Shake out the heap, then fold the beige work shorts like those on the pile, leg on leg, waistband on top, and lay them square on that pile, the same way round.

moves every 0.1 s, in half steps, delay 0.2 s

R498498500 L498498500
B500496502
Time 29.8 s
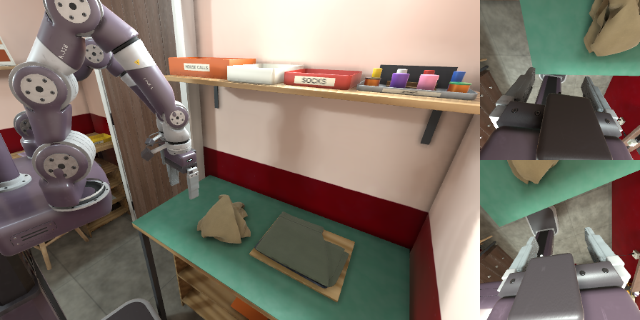C525 R457595399500600501571500430094e420480382 L428611466499600500571500430094e384500454

B499486507
B498473513
B498461519
B497451523
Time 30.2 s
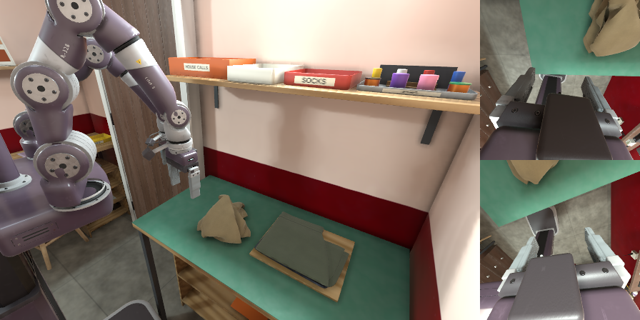C525 R459595399500600500572500431094e421480381 L429611466500600499572500431094e385500453

B497444527
B497441528
R496498500 B498441529
B498446526
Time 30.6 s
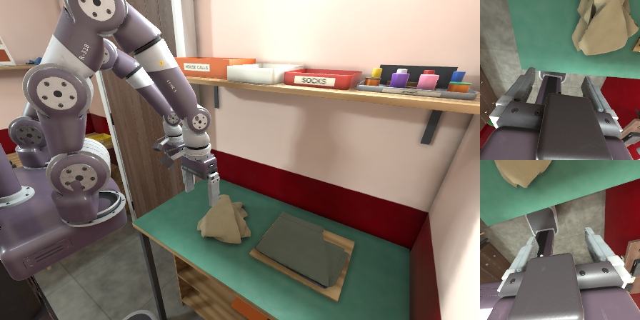C525 R474595389500600501577501436094e436480371 L439611454499600500577500436094e395501440

B497453523
B497463518
L492498501 B499475512
hold
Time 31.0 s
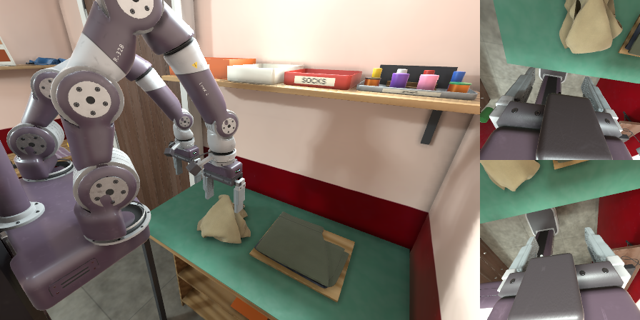C525 R490595382499600501582501442094e453480361 L450611444499600500582501442094e407500427

hold
hold
hold
hold
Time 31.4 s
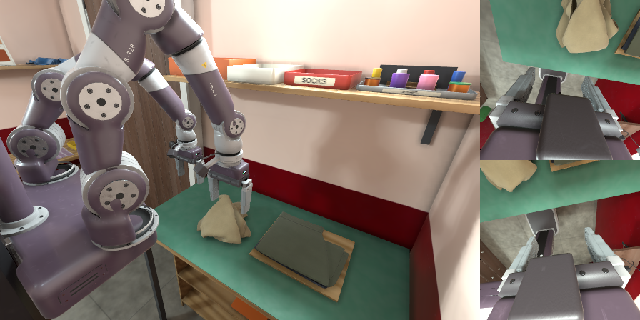C525 R492595382500600501582501443094e458480358 L452611443499600499582500443094e411500423

hold
hold
hold
hold
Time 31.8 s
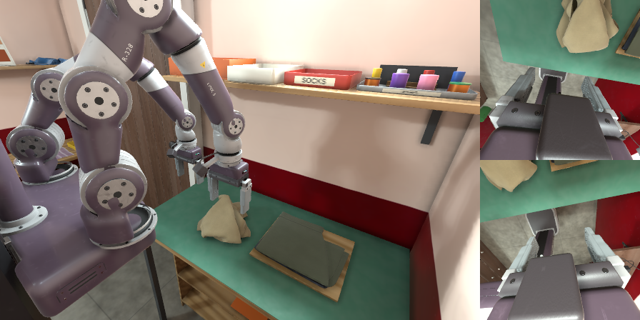C525 R492595381500600501582501443094e458480358 L452611442499600500582500443094e411500423

hold
R504512516
R509526533
R515534545
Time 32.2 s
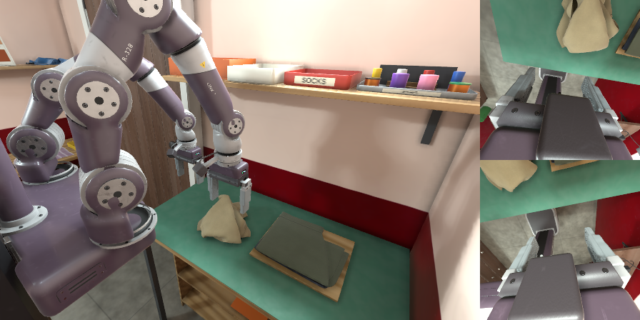C525 R492595382500600501582501443094e458480358 L452611443499600499582500443094e411500423

R515538551
R516544557
R518546562
R521552568
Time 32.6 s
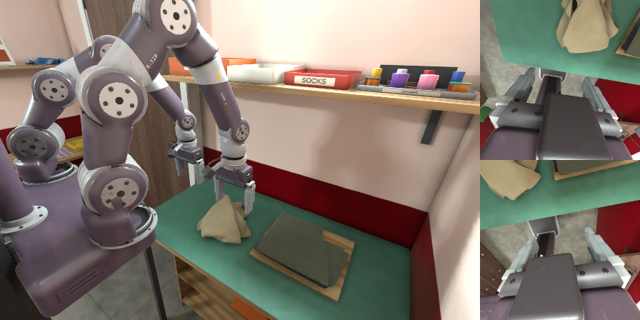C525 R496603392499600500582500443094e466485367 L452611443499600500582500443094e411500423

R522556574
R524560578
R526562582
R524562580
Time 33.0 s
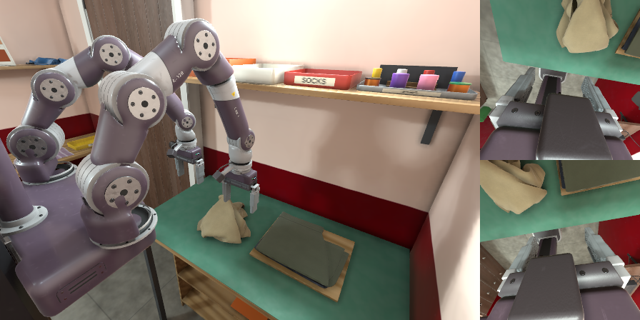C525 R500615407499600500582500443094e474495380 L452611442499600500582500443094e411500423

R524558578502500498500
R523554572
R519550566
R518544558
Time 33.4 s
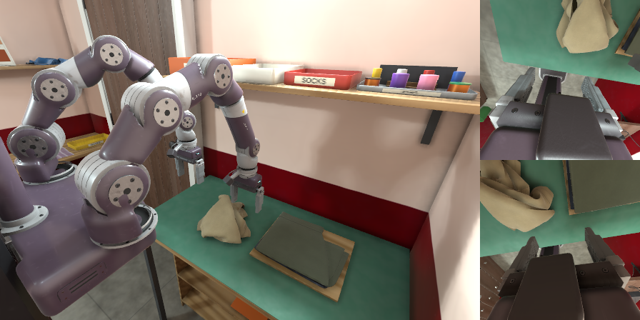C525 R506629423499600499582500443094e480510393 L452611443499600500582500443094e411500423

R515540553502498498500
R515536547
R512530541
R507516525
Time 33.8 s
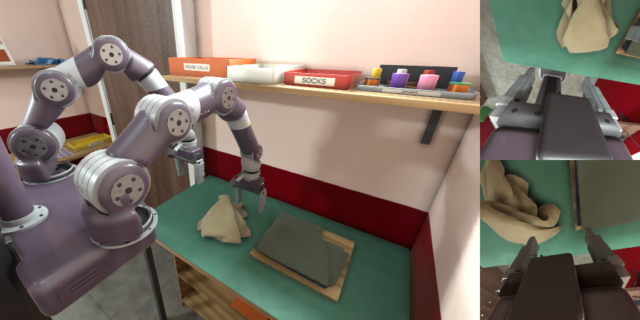C525 R510639436500600499583500444094e483524401 L452611443499600500582500443094e411500423

R501504508
hold
hold
hold
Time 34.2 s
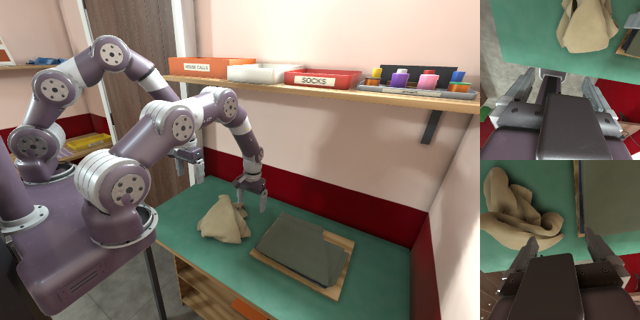C525 R511642440500600500583500444094e484530404 L452611443499600499582500443094e411500423

hold
hold
R496496498
hold
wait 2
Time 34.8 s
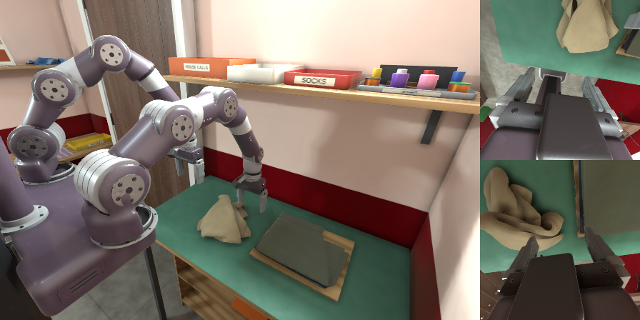C525 R511642440500600500583500444094e484530404 L452611443499600499582500443094e411500423

R498506498500492500494
R496516498500484500489
R494520499500480500500
R494522499500476500494
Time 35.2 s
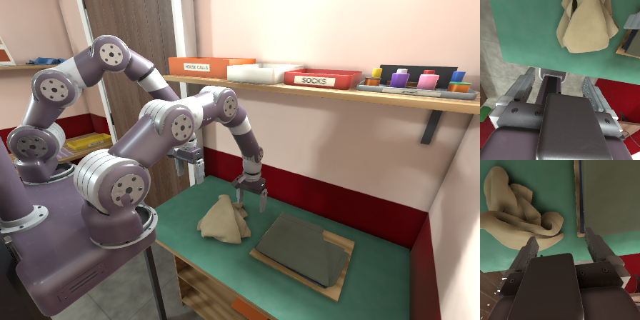C525 R511642440500600500584500446088e484530404 L452611443499600499582500443094e411500423

R494526497500474500500
R492528497500470500494
R491532495500466500500
R492534497500464500494
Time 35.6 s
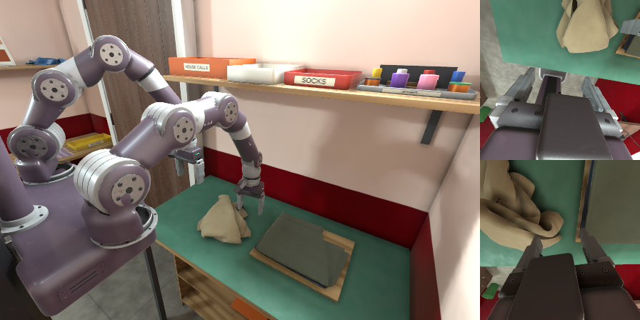C525 R510648440500600500592500461077e484534405 L452611443499600499582500443094e411500423

R492536497500464500500
R492534497502464500495
R492534497502466500500
R492530497500468498494
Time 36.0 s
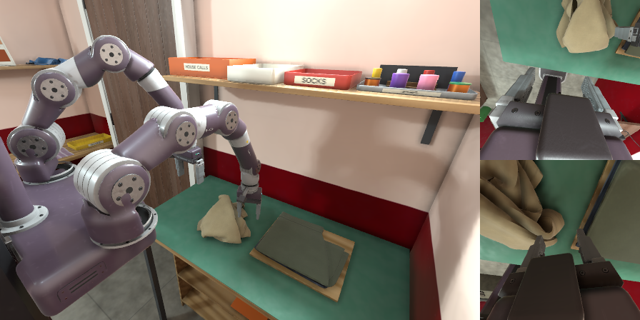C525 R509655439499600499599500486065e485540406 L452611443499600499582500443094e411500423

R492528497500472498500
R494524497500476500494
R494520497500478500500
R494518497500482500500
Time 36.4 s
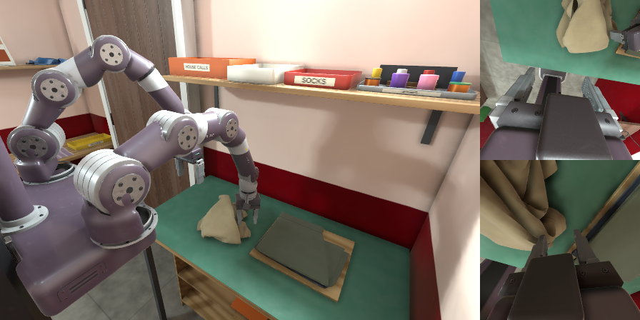C525 R507663438500600500599500510054e484546407 L452611443499600499582500443094e411500423

R496510498500488500500
hold
hold
hold
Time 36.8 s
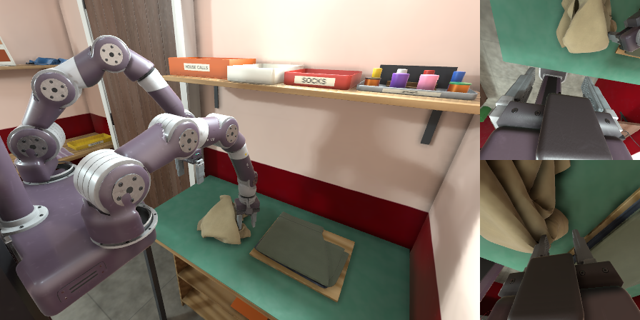C525 R507667438500600499597500523048e485549408 L452611443499600499582500443094e411500423

R498500496
R499504494
R499508494
R501508492
R501508492
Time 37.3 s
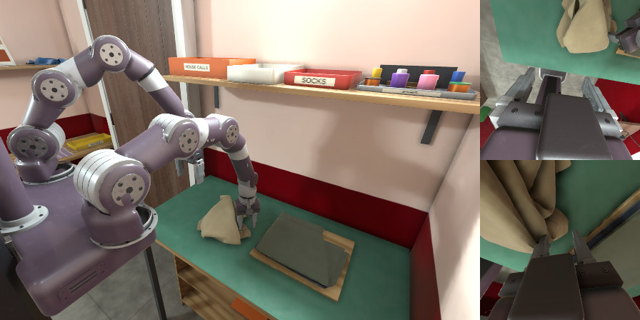C525 R507667437500600499597500523048e485550408 L452611443499600499582500443094e411500423

R501506492
R499506494
R500508496
R498510498
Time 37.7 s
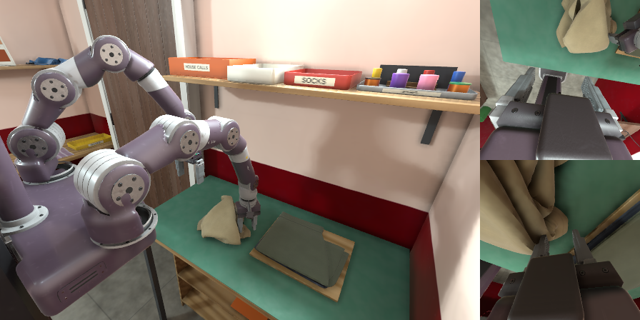C525 R507669436500600499597500523048e485551407 L452611443499600499582500443094e411500423

R498510500
R498510500
R498510500
R498510498
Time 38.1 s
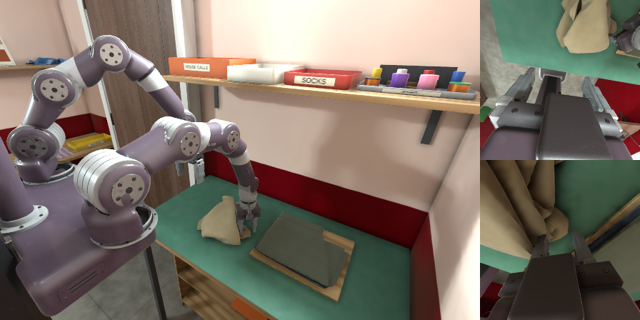C525 R507672436500600499597501523048e486553407 L452611443499600499582500443094e411500423

R498510498
R500510498
R500510500
R498512500
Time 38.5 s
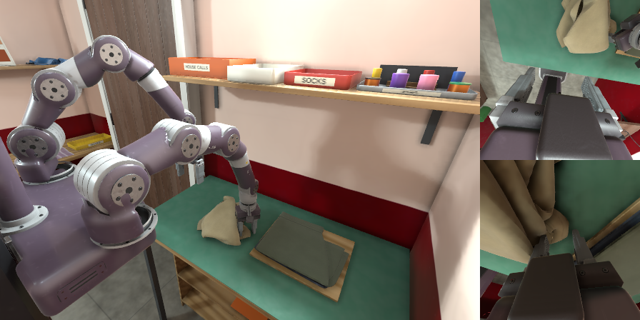C525 R507674436500600499597501523048e486556407 L452611443499600499582500443094e411500423

R498512498
R500496500
R500494498
hold
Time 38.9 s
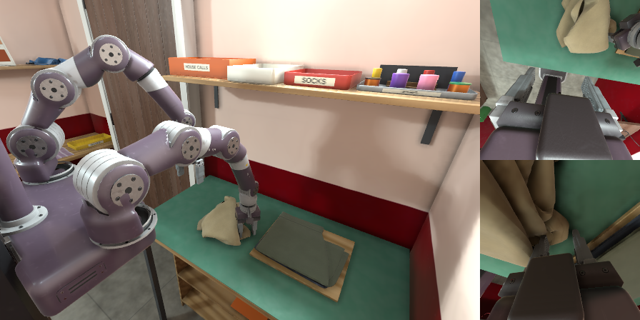C525 R507676436499600500597501524048e486558407 L452611442499600500582500443094e411500423

hold
hold
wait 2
R498500500
hold
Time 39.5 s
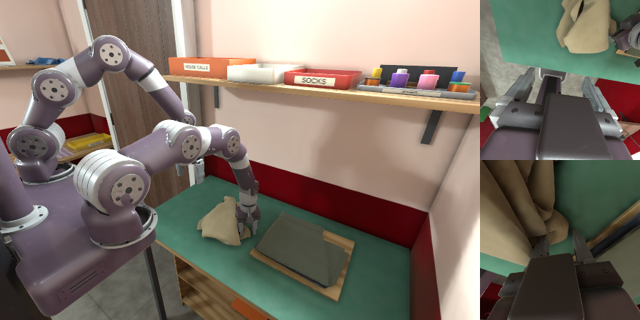C525 R508675436500600500597501523048e486557407 L452611443499600499582500443094e411500423

hold
hold
R498500498
R498502498
hold
R498502498500500498494
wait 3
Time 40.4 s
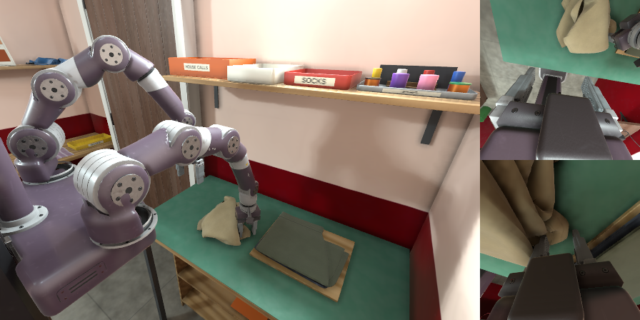C525 R507675436500600499597500523042e486558407 L452611443499600499582500443094e411500423

R500502500500500500494
hold
R500502498502500498493
hold
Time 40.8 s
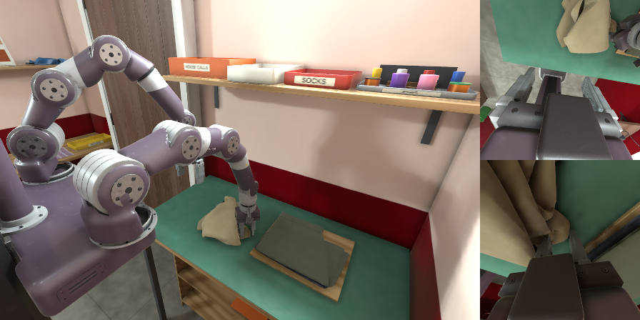C525 R507676436499600499597501524037e486558407 L452611443499600499582500443094e411500423

R500502500500502498493
hold
R500502498500500500494
hold
